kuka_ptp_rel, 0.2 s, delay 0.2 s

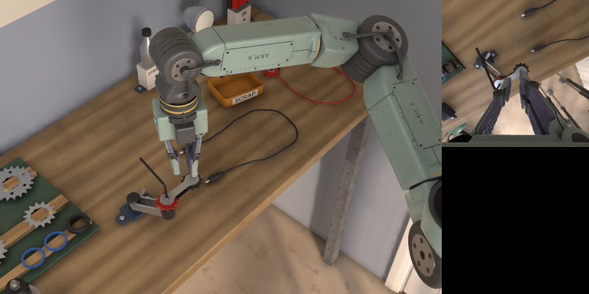R joints 54 115 -76 96 -63 100 100, 705 -5 136, 0 -1 -100, -79 -61 0, 16. Torso joints 548. Camera 361 633 940, 27 -63 -72, -92 -39 0

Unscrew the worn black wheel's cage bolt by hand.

PTP_REL {A1 0.67, A2 -0.71, A3 -0.42, A4 0.92, A5 -0.53, A6 -0.67, A7 19.88}
